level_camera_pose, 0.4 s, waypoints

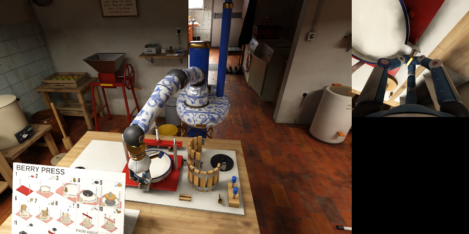R -162 658 581, 0 99 10, -15 10 -98, 4, tips 0 -12 146, 6 7 144, -6 7 144. Base. Camera 1545, -2 52 86, 100 3 0
R460665395500599510485510402004t500500500i500500500m500500500 B500500500

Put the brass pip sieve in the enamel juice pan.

R460667395500600510485510402001t500517491i488489490m513489490 B501500500
